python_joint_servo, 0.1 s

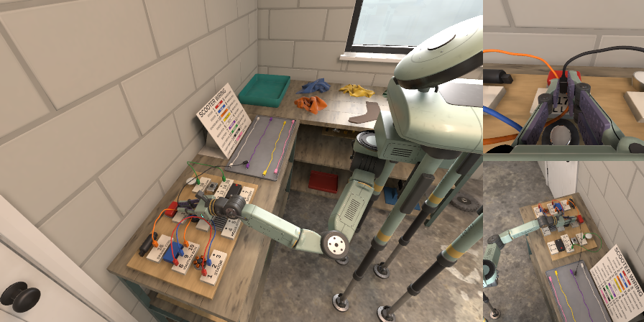R joints -80 65 73 91 127 35 -12, 903 333 66, 95 4 -32, 4 -100 0, 12. Torso joints 582. Base. Camera 439 808 812, 28 -71 -64, -94 -33 -5
arm.servo_j([-1.388, 1.139, 1.277, 1.595, 2.215, 0.611, -0.205])
arm.gripper.move(0.012)
torso.move(0.582)
base.move(0.000, 0.000, 0.000)

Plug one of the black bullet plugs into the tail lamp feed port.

arm.servo_j([-1.385, 1.136, 1.297, 1.579, 2.214, 0.606, -0.204])
arm.gripper.move(0.007)
